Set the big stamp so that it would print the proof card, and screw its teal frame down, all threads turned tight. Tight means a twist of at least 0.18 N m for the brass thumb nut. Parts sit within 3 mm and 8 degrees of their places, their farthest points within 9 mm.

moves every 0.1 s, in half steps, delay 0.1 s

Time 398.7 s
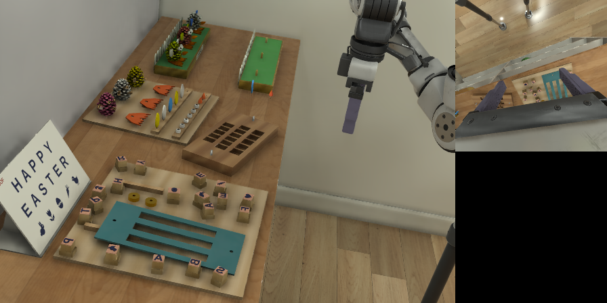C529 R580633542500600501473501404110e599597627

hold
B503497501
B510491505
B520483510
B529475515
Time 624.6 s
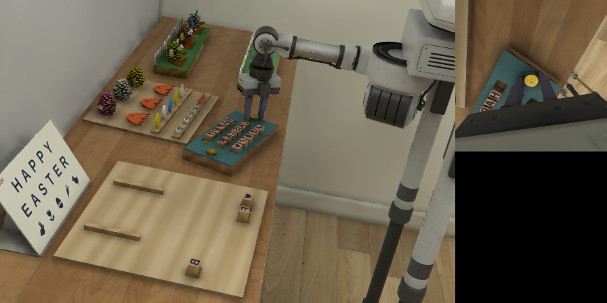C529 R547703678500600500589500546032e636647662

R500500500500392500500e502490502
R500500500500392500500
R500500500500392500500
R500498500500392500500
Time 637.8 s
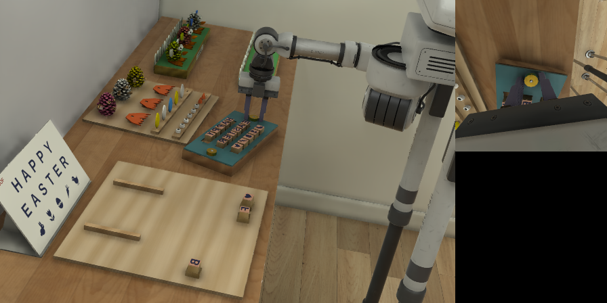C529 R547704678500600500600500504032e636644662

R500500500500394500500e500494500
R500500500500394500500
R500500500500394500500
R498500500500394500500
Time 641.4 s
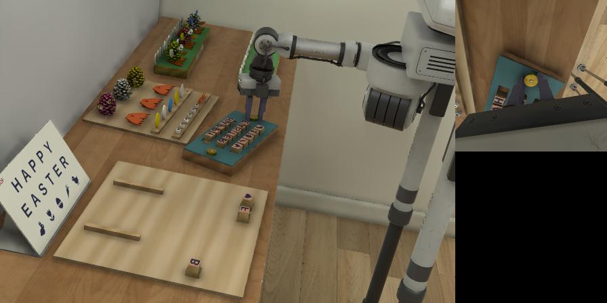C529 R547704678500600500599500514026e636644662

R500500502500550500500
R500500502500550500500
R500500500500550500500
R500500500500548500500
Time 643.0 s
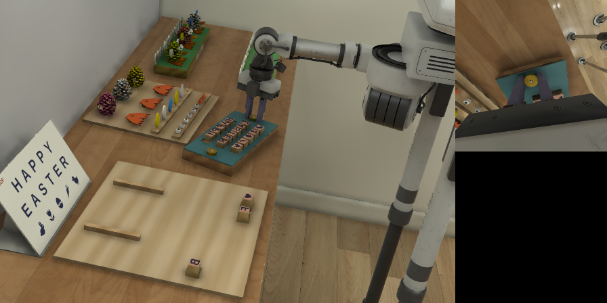C529 R547704678500600500585500448026e636645662

R500500500500502500512
hold
hold
hold
hold
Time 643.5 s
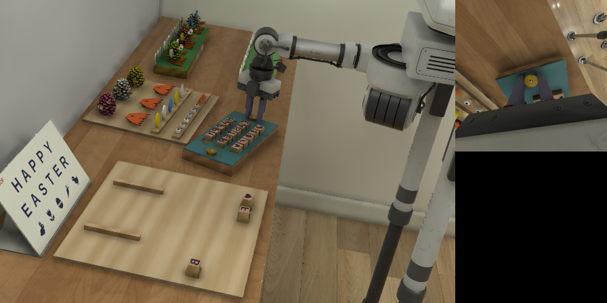C529 R547704678500600500585500447032e636645662

hold
R500498500
R500488500
R500472498
R501446494500504500500
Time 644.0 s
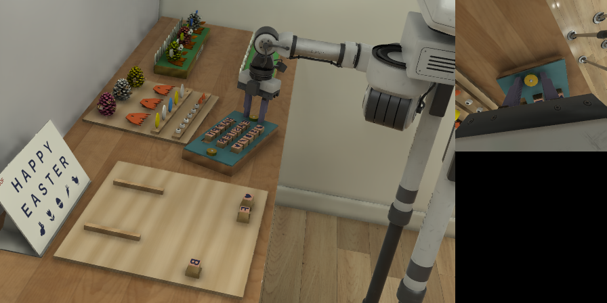C529 R547703678500600500585500447038e636645662

R503424483500512500540
R504412462500526500540
R506408443500538500540
R507416439500540500540
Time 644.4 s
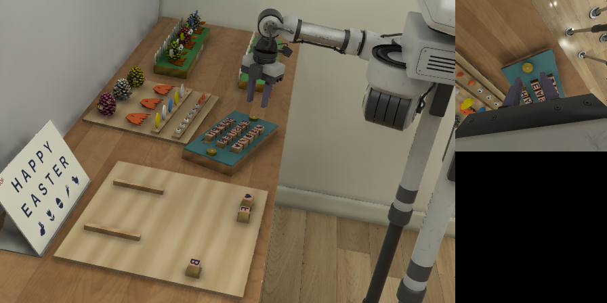C529 R548688674500600500579500438038e637637662

R505430446498536498540e507432494
R504450460498526498540e505434493
R503470475500516500538
R499488488
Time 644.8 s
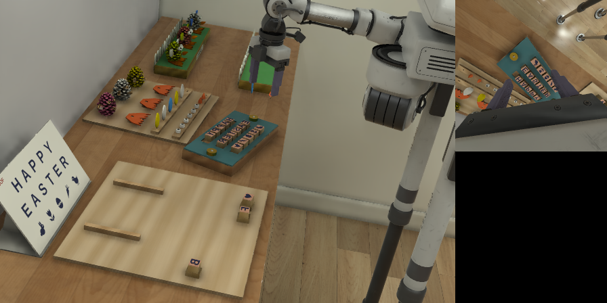C529 R549673663500600500560500420086e639624661

R500496498498502500500
hold
hold
hold
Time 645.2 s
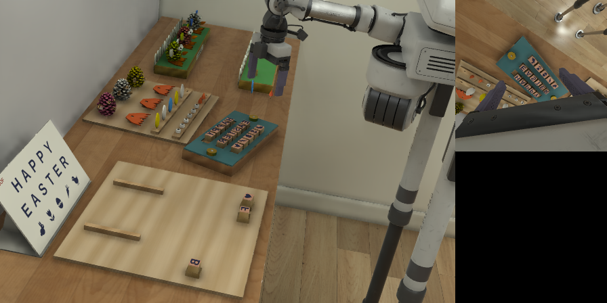C529 R549671661500600500557500418110e639623661

hold
hold
hold
hold
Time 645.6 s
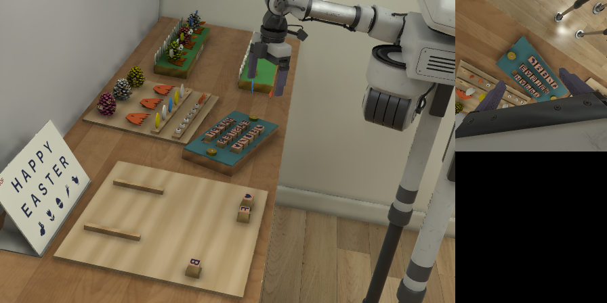C529 R549671661500600500557500418110e639623661

hold
hold
hold
hold
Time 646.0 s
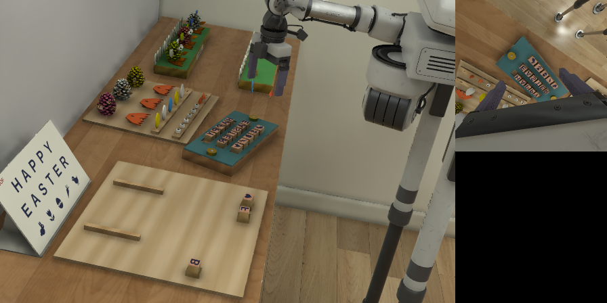C529 R549671661500600500557500418110e639623661

done
